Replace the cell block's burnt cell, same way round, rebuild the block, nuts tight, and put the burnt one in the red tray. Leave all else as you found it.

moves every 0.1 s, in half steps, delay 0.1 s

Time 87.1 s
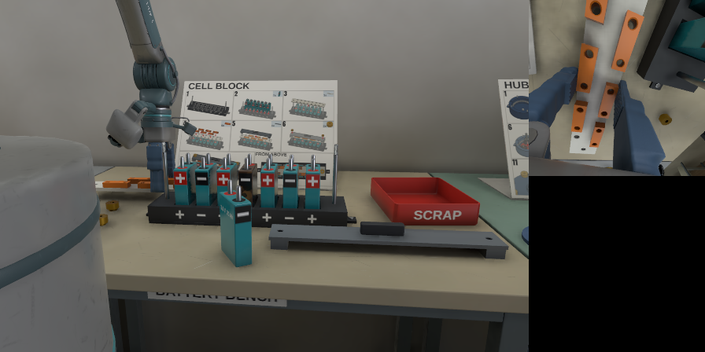C514 R442567465499599488488488401058e434426415

R498510498
R500508498
hold
R500500498
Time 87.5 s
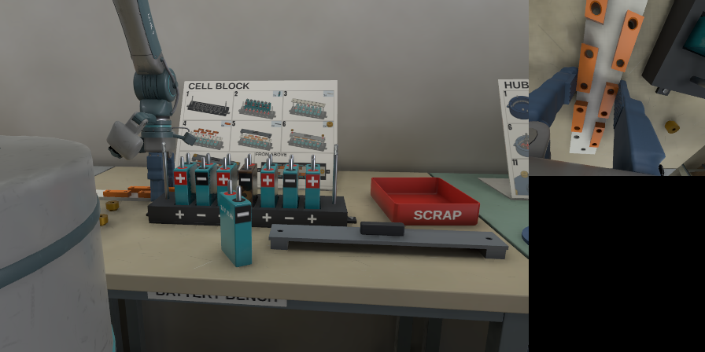C514 R441571465499599489488489401058e434429416

hold
hold
R500502498498502500510
R500502498498502500509
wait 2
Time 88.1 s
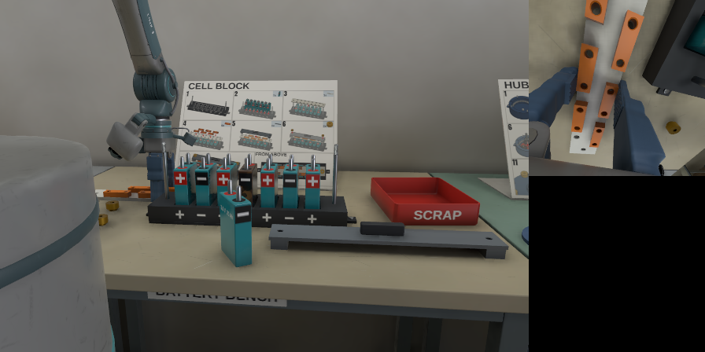C514 R441572465499599490488490401058e434429417

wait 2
R499500496
R499500494
R498490492
R498474492
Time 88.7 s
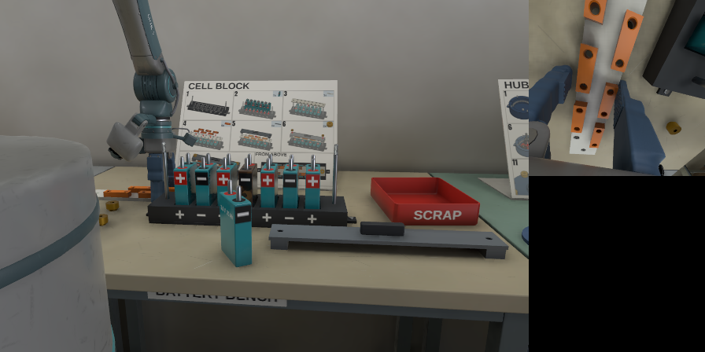C514 R441572465499599490487490401067e434429417

R501442494
R506408490
R519388484502500500517
R533384472
